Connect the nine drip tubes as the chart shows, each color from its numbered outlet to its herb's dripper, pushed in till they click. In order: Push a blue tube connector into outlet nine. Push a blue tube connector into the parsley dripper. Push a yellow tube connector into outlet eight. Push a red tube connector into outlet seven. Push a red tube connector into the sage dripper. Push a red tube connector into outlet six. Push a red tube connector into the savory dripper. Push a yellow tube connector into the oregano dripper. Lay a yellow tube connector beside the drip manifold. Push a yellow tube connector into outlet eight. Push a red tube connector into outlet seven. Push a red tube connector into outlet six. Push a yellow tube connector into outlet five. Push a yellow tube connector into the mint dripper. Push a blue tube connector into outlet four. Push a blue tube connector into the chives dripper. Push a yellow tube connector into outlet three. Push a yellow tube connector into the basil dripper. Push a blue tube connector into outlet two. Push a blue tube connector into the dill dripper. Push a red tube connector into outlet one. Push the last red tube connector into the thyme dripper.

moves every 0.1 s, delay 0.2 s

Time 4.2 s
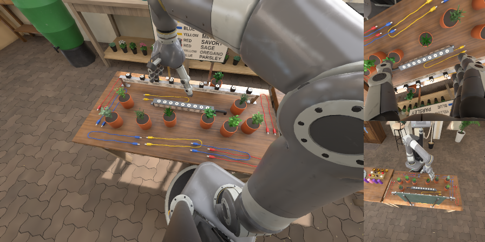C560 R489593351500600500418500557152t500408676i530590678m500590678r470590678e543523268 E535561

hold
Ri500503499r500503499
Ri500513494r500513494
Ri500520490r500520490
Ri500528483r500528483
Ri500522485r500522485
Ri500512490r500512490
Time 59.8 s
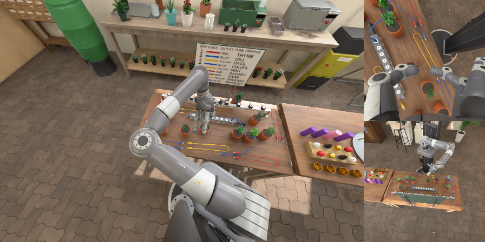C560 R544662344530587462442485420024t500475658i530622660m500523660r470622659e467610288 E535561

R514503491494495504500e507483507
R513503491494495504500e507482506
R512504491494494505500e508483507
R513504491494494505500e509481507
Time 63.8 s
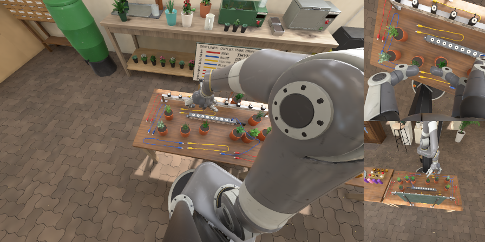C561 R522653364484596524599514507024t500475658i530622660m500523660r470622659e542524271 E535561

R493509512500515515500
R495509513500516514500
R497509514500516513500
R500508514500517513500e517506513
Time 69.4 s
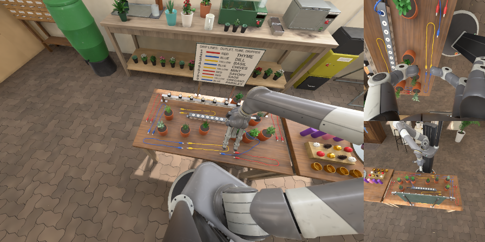C560 R568660329489599501488500401024t500475658i530622660m500523660r470622659e626556251 E535561

R504498493498502500500
R504499494
R504499495499501501500
R503499496499501501500
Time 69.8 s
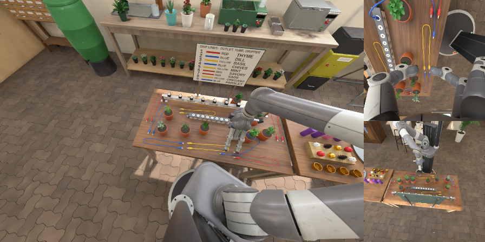C560 R570659326489599499484497401024t500475658i530622660m500523660r470622659e626556248 E535561

R502500497499501500500
R501500498
R501500499499500500500
hold
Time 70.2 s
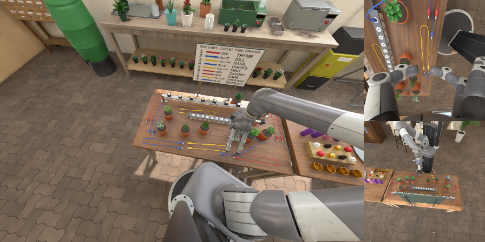C560 R571659324488599498483495402024t500475658i530622660m500523660r470622659e626556246 E535561

R500500500
hold
hold
Re502503500
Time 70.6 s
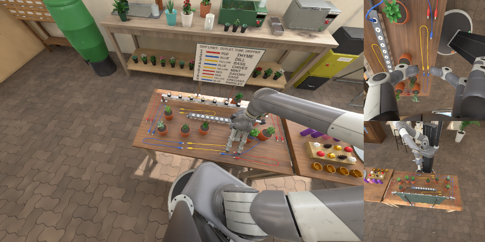C560 R572659324488599497483495402024t500475658i530622660m500523660r470622659e626556246 E535561

R500504500e502506500
R500511500e501512500
R500519500e501518500
R500524500e501522501
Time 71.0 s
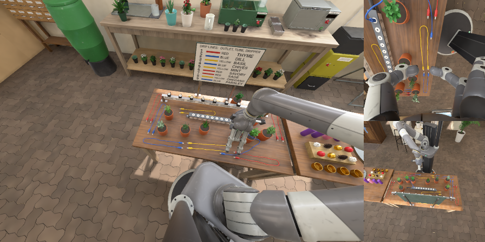C560 R572660324488599497483495402024t500475658i530622660m500523660r470622659e627557246 E535561

R500525500e501522501
R500522500e500521500
R500520500e500521499
R500516500e499520498
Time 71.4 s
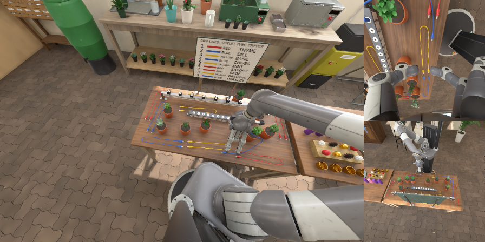C560 R572661324488599497483495402024t500475658i530622660m500523660r470622659e627557247 E535561

R500509500e499513497
hold
hold
hold
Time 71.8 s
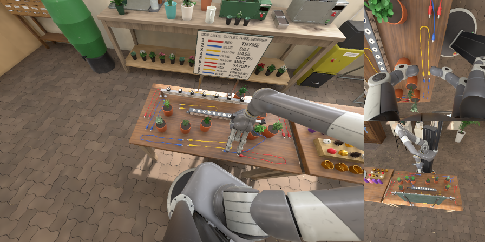C560 R572659324488599497483495402024t500475658i530622660m500523660r470622659e627556246 E535561

hold
R501507497500500501500
R503515494499501503500
R506527491499501505500
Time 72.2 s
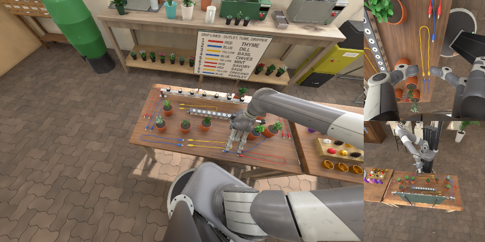C560 R572660324488599497483495402024t500475658i530622660m500523660r470622659e627556246 E535561

R507537487498501507500e522532493
R508543484498501509500e525541490
R509545483498501509500e523543487
R509546483498502509500e520543486
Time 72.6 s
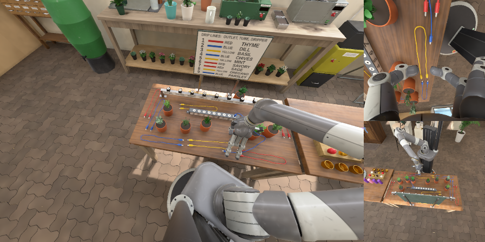C560 R574673319479598494482490402024t500475658i530622660m500523660r470622659e633565244 E535561

R508546483498502509500e517543485
R507543485498502508500e513539487
R506537488499501506500e509535489
R504526492499501503500e506524492
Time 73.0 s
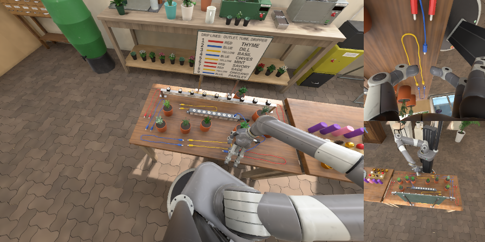C560 R577693312464593492481484403024t500475658i530622660m500523660r470622659e642585238 E535561

R502516496
R501508499
R500502500500500500500
hold
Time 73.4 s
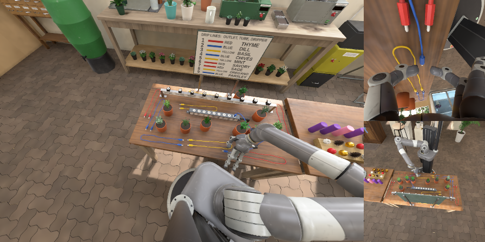C560 R579704309460591491481482403024t500475658i530622660m500523660r470622659e645596235 E535561

hold
R500504500
R500509500
R501513500
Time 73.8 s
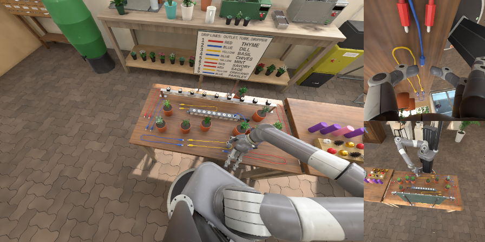C560 R579704309460591491481482403024t500475658i530622660m500523660r470622659e645597235 E535561

R502515500
R501511500
R500506500e501507500
R500502500
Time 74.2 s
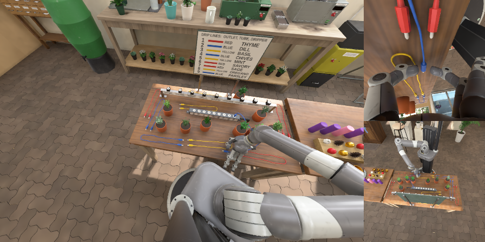C560 R579710309460591491481482403024t500475658i530622660m500523660r470622659e646600236 E535561

hold
R500501499500499500500t500499501
hold
hold
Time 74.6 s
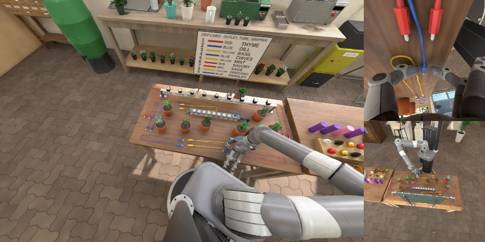C560 R579710309460591491481483403024t500476657i530622660m500523660r470622659e646602236 E535561

Rt500503501i500503497m500496500r500503497
Rt500504501m500495500
Rm500495500
Rt500504500m500495500r500503497
Rm500495500
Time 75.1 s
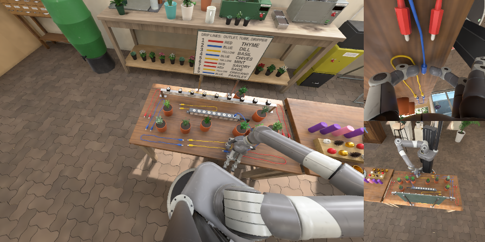C560 R579710309460591491482483403020t500477657i530621660m500520660r470622660e646602236 E535561

Rt500503500m500495500
Rt500503500m500495500
Rt500503501m500495500
Rt500504500m500495500
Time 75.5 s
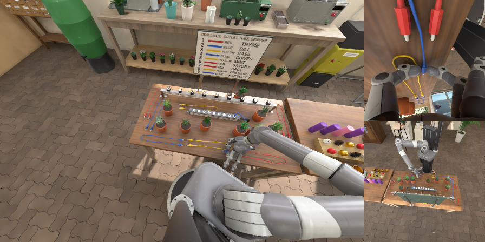C560 R579710309460591491482483403010t500481657i530621660m500515660r470621660e646602236 E535561

Rt500502499i500503497m500495497
Rt500508495i500500499m500485491r500500499
Rt500514492i500497503m500477485r500497503
R500500500t500516491i500494505m500475483r500494505
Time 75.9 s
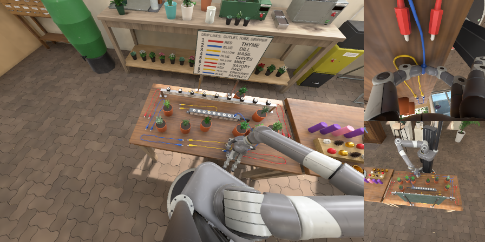C560 R579710309460591491482483403006t500482658i530620661m500512661r470621661e646602236 E535561

R500498500i500494505r500494505
R500494500i500493505r500493505
R501485501500499498500t500516490i500494504m500474483r500494504
R503476503500497496500i500496503r500496503e496477504
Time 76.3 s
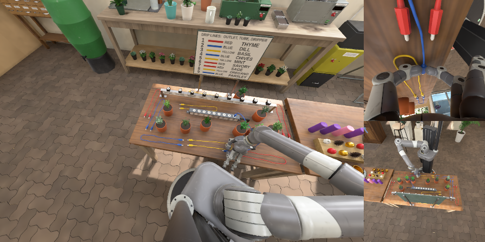C560 R579710309460591491482483403006t500483659i530615666m500512661r470615665e646601236 E535561

R507468506499495493500i500495503r500495503e493468510
R511462508499492490500e488458516
R513458510499490487500i500498501r500498501e484453518
R513457511499490486500i500497501r500497501e481453517
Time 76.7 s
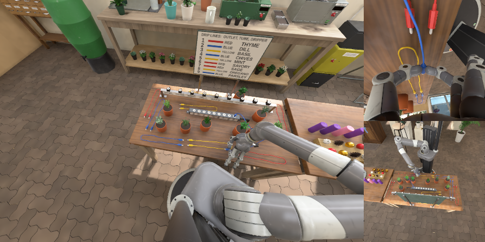C560 R581700310466594489485483403006t500482659i530608670m500511661r470609670e644591238 E535561

R514457511500489485500i500497502r500496502e478454514
R514457511501489485500i500496502r500496502e476456511
R514458510501489485500i500496502r500495503e475459507
R515458510501489485500i500498501e475463504
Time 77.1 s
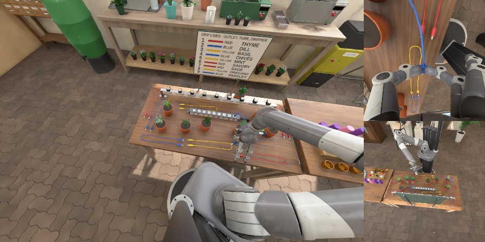C561 R588681314489598486497485401006t500482659i530604672m500511661r470603672e636571244 E535561

R516458513501490485500i500497501e475467502
R517459516502490485500e476471502
R519460521503490485500e478475502
R521461524504490485500i500497501e481479503
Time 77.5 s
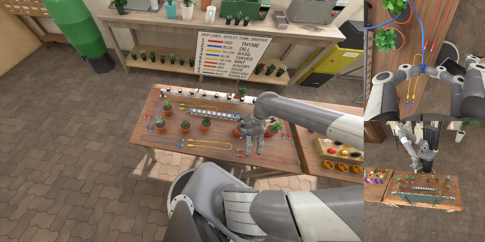C560 R596660320516598489511487401006t500482659i530599675m500511661r470599675e622551246 E535561

R522462526504490485500e483483502
R522462526504490485500e486487501
R522462526505490486500
R522463527506490486500
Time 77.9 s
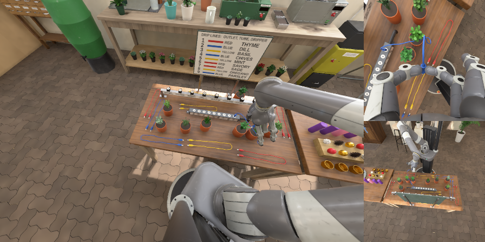C560 R606643331538592499524489403006t500482659i530596676m500511661r470598675e615544247 E535561

R521468528507490485500e496496500
R519475530507490485500e501501504
R517491534507490486500e505506513
R514507538508490486500e509512523
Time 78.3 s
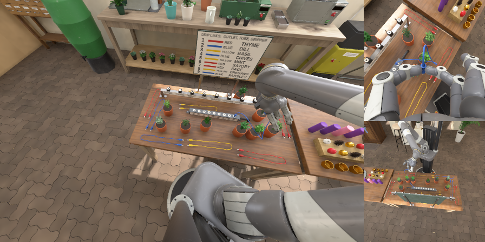C560 R615628343556582514536491407006t500482659i530596676m500511661r470598675e613542247 E535561

R511519543509490486500e513518531
R509525544510490487500e514524535
R507529543510490488500e515529535
R505532540509490488500e514532535
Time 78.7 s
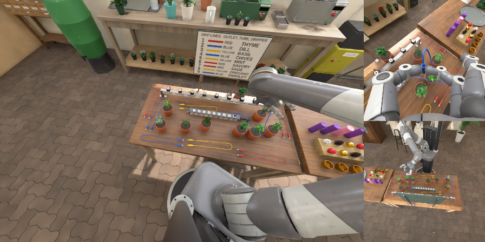C560 R621629359567568529546492412006t500482659i530596676m500511661r470598675e616547256 E535561

R499538534509491490500e512535536
R493544527508492492500e510537536
R488548521507493493500e507539537
R486550518506494494500e504542537
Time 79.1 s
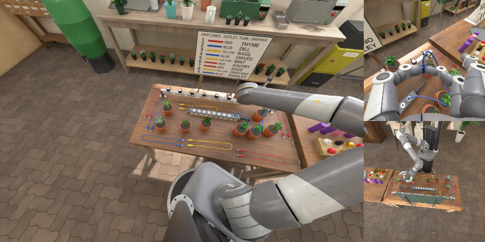C561 R624642376573552545556494418006t500482659i530596676m500511661r470598675e622560272 E535561

R486549518506495495500e502543535
R489545521505495496500e499542532
R494535527503496497500e496536527
R500525531502498498500t500517489i500499501m500474482e494528522
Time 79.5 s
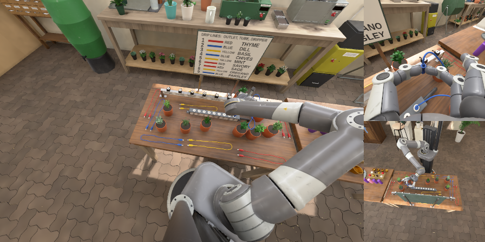C561 R619662386573540556562495422006t500482659i530596676m500511661r470598675e623578288 E535561

R503516531e493519517
R504511528e494515513
R502508519
R501505511
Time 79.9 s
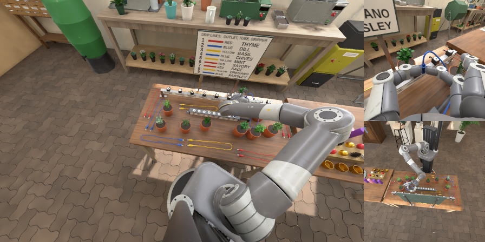C561 R619673399573535559564495424006t500482659i530595676m500511661r470598675e621590299 E535561

R501503504
hold
hold
hold
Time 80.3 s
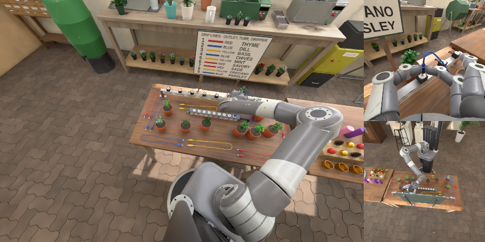C560 R619675405572535559565495424006t500482659i530595677m500511661r470598675e619593301 E535561

hold
R500500500
hold
hold
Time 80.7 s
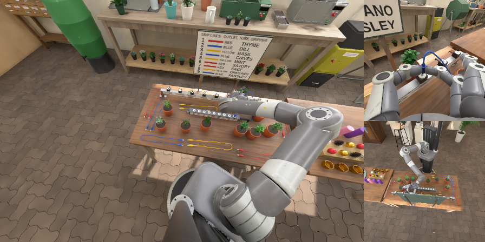C560 R619675405572535559565495424006t500482659i530595677m500511661r470598675e619593301 E535561

R500501500501500501500
R500503501
R500505501
R500506500501500500500
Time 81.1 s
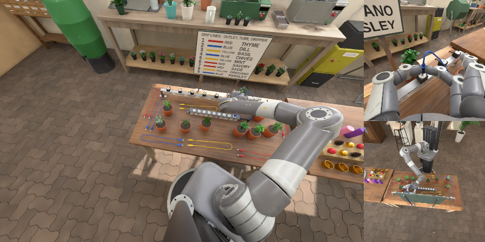C560 R619676405572536560565497424006t500482659i530595677m500511661r470598675e619594301 E535561

R500505500
R500503500
R500503500
hold
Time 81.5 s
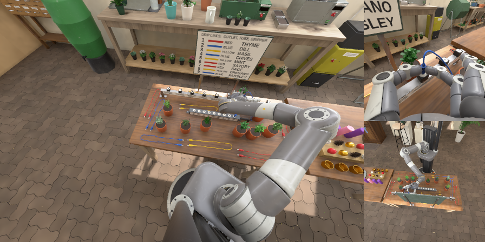C560 R619678405572535560565497424006t500482659i530595677m500511661r470598675e619595302 E535561

hold
R500504500
R500506500
R500509500
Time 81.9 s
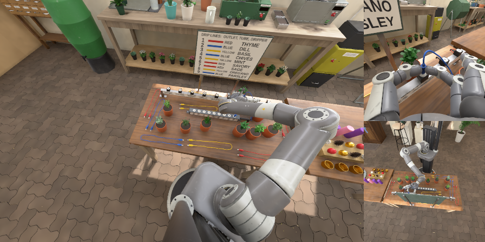C560 R619678405572535560565497424006t500482659i530595677m500511661r470598675e619595302 E535561

R500510500
R500511500
R500512500
R500510500
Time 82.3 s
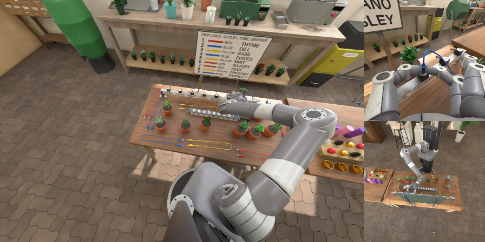C560 R620679406572534560565498424006t500483659i530595677m500511661r470598675e619596303 E535561

hold
R500503500
R500499500
R500498500
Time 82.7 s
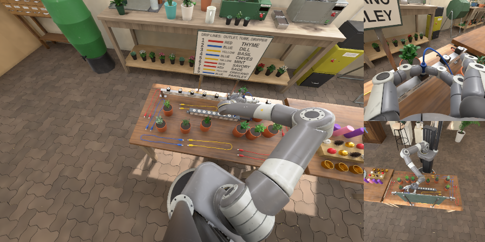C560 R620681406572535560565498424006t500482659i530595677m500511661r470598675e619597303 E535561

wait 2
Rt500515490i500503498m500477484r500503498
Rt500507495i500514492m500490491r500512493
Rt500496499i500523486m500505497r500520487
Rt500493499i500517489m500511499
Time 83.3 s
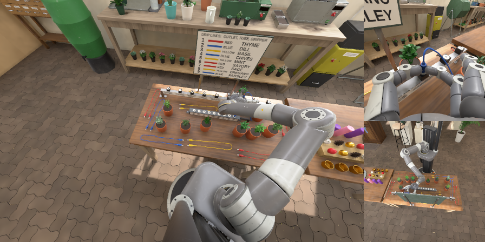C561 R619681405572535560565497424006t500482659i530596676m500511661r470600675e619597303 E535561

Rt500492499i500516489m500513500r500513490
Rt500494500i500511491m500509501r500510492
Rt500498500m500503500
hold
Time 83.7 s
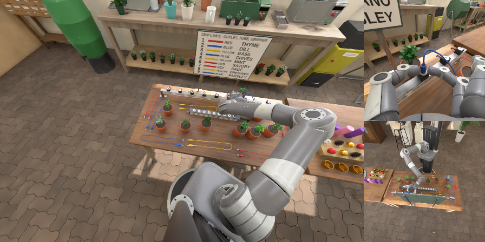C560 R619680406572535560565497424019t500478658i530616663m500520660r470618663e619597303 E535561

hold
R500499500i500503497
R500498500i500503497
Ri500503497
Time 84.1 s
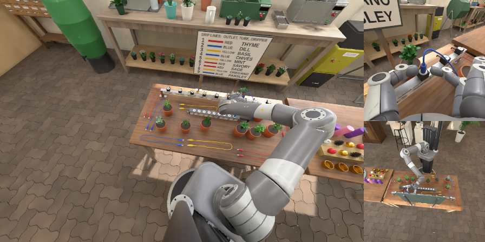C560 R619681405572535560565497424024t500475658i530620661m500523660r470624657e619597303 E535561

Ri500503497
Ri500506494
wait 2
R501501501
R502502503
R502502503
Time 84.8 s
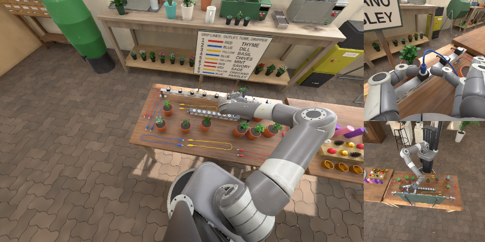C560 R619680405572535560565497424024t500475658i530619662m500523660r470625657e619596303 E535561

R502501502
hold
hold
hold
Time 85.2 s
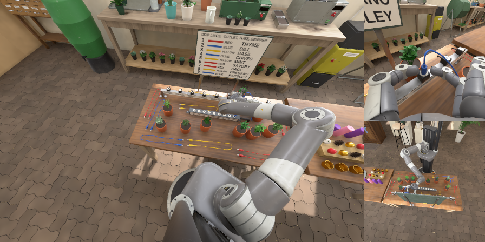C560 R620681407572535560565497424024t500475658i530619662m500523660r470625657e619597303 E535561

Rt500505500m500495500
hold
hold
Rt500503500m500495500
Rt500503500m500495500
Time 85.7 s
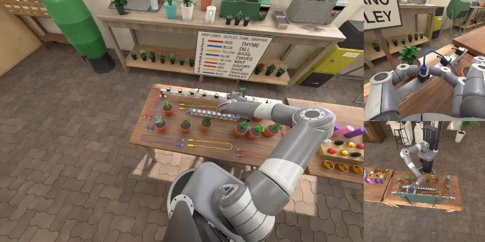C560 R620681407572535560565497424016t500479658i530619662m500519660r470625657e619597303 E535561

Rt500503500
Rt500501500m500495500
Rt500502498m500496498
Rt500508495i500502498m500487493r500497503
Rt500514492i500499501m500479487r500493506
Rt500515491i500495504m500477485r500492506
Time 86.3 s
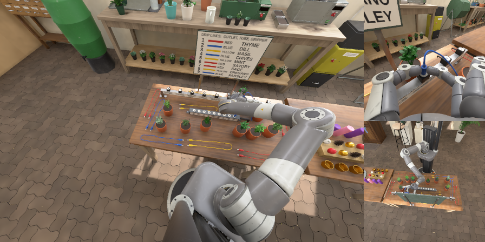C560 R620681407572535560565497424009t500482658i530619662m500514660r470625657e619597303 E535561

Ri500494504r500492506
Ri500494504r500492506
Rt500515492i500494504r500492505
Ri500492505r500492505
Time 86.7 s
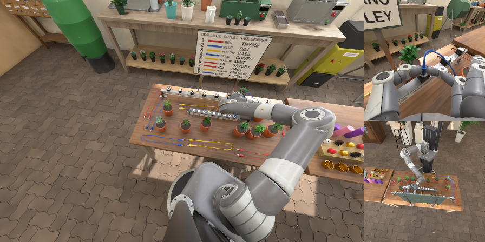C560 R620681407572535560565497424007t500483657i530612667m500513659r470615664e619597303 E535561

Ri500492505m500476485r500492505
Rr500492505
Ri500496502r500492505
Rt500515491r500493504
